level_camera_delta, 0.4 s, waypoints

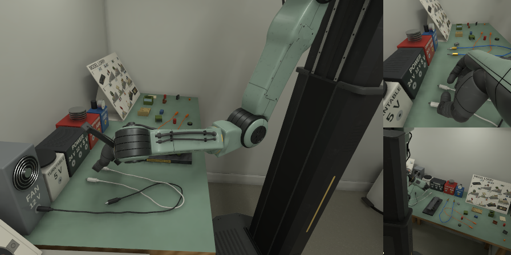R -239 423 545, -61 78 11, 16 -1 99, 12, tips 22 35 129, 23 78 130, 8 52 89, -13 48 80. Base. Camera 1263, 4 46 89, 100 -9 0

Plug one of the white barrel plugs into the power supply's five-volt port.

R521518535497503485501t500500500i500500500m500500500r500501500 B500500500
